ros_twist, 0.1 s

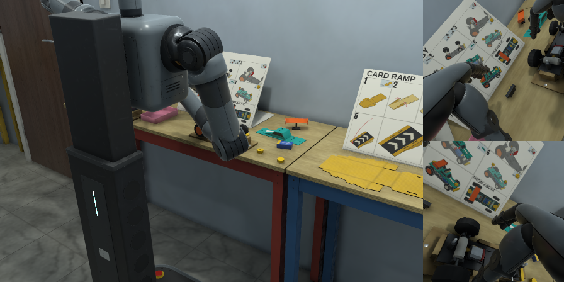R 418 -4 99, 5 0 -100, 97 -24 5, 96, tips 17 -11 123, 29 102 125, 6 106 124, -13 40 66. L 429 212 151, 1 1 -100, -88 48 -1, 96, tips 19 27 116, 31 -128 111, 6 -133 117, -21 -134 106. Base. Camera -785 -937 673, 71 57 -41, 61 -79 -4

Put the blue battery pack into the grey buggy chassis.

right_twist: {linear: {x: 0.023, y: -0.112, z: 0.024}, angular: {x: -0.01, y: 0.06, z: 0.19}}
right_gripper: {position: 0.072}
right_thumb: {thumb_x: 0.000, thumb_y: 0.032, thumb_z: -0.004}
right_index: {index_x: -0.006, index_y: -0.041, index_z: -0.003}
right_middle: {middle_x: 0.000, middle_y: -0.037, middle_z: 0.000}
right_ring: {ring_x: 0.000, ring_y: 0.000, ring_z: 0.000}
left_twist: {linear: {x: 0.000, y: 0.000, z: 0.000}, angular: {x: 0.00, y: 0.00, z: 0.00}}
left_gripper: {position: 0.096}
left_thumb: {thumb_x: 0.000, thumb_y: 0.000, thumb_z: 0.000}
left_index: {index_x: 0.000, index_y: 0.000, index_z: 0.000}
left_middle: {middle_x: 0.000, middle_y: 0.000, middle_z: 0.000}
left_ring: {ring_x: 0.000, ring_y: 0.000, ring_z: 0.000}
cmd_vel: {linear: {x: 0.000, y: 0.000}, angular: {z: 0.00}}
